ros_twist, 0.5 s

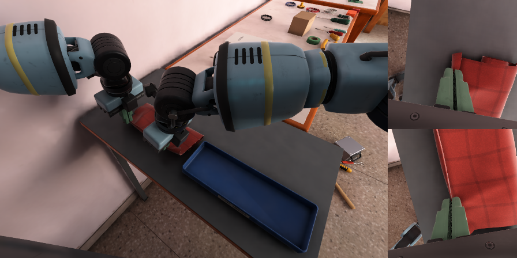R 474 129 49, 15 28 -95, 87 -50 -1, 2. L 551 263 49, 7 15 -99, 86 -50 -1, 2. Base. Head 8 50. Camera 212 11 441, 64 9 -77, 14 -99 0

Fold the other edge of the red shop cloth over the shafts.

right_twist: {linear: {x: -0.019, y: 0.011, z: -0.038}, angular: {x: 0.00, y: 0.00, z: 0.00}}
right_gripper: {position: 0.001}
left_twist: {linear: {x: -0.018, y: 0.010, z: -0.039}, angular: {x: 0.00, y: 0.00, z: 0.00}}
left_gripper: {position: 0.001}
cmd_vel: {linear: {x: 0.000, y: 0.000}, angular: {z: 0.000}}
head: {pan: 0.00, tilt: 0.00}
